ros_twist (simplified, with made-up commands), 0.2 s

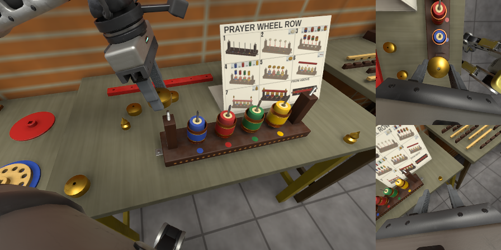R 414 -338 1017, 70 10 -71, 15 -99 0, 43. L 339 187 955, 10 -24 -97, -93 -37 0, 50. Base. Head 22 49. Camera 112 30 1167, 61 25 -75, 38 -93 0

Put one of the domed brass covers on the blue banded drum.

right_twist: {linear: {x: 0.000, y: 0.000, z: 0.000}, angular: {x: 0.00, y: 0.00, z: 0.00}}
right_gripper: {position: 0.043}
left_twist: {linear: {x: 0.090, y: -0.169, z: -0.025}, angular: {x: -0.01, y: 0.00, z: 0.67}}
left_gripper: {position: 0.046}
cmd_vel: {linear: {x: 0.000, y: 0.000}, angular: {z: 0.00}}
head: {pan: 0.00, tilt: 0.00}
